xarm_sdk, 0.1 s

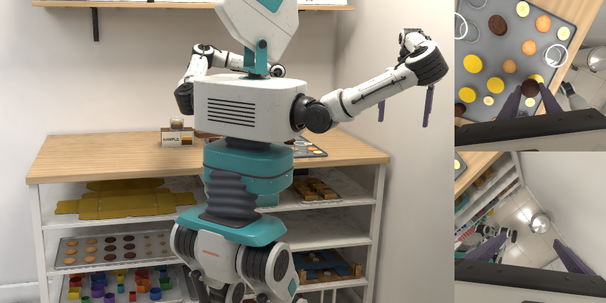R 340 -399 234, 0 0 -100, 0 -100 0, 128. L 469 130 84, -1 0 -100, -24 -97 0, 48. Base. Camera -1274 -777 560, 81 53 -27, 55 -84 1
right.set_servo_cartesian([339.7, -399.1, 234.0, 179.9, 0.0, 0.0])
right.set_gripper_position(850)
left.set_servo_cartesian([468.5, 130.2, 84.4, 180.0, 0.7, -13.7])
left.set_gripper_position(316)
base.move(0.0, 0.0, 0.0)

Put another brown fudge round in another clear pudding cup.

right.set_servo_cartesian([339.7, -399.2, 233.9, 180.0, 0.0, 0.0])
left.set_servo_cartesian([492.4, 87.2, 87.5, 179.8, 0.2, -13.8])
left.set_gripper_position(296)
base.move(-0.1, 0.0, 0.0)
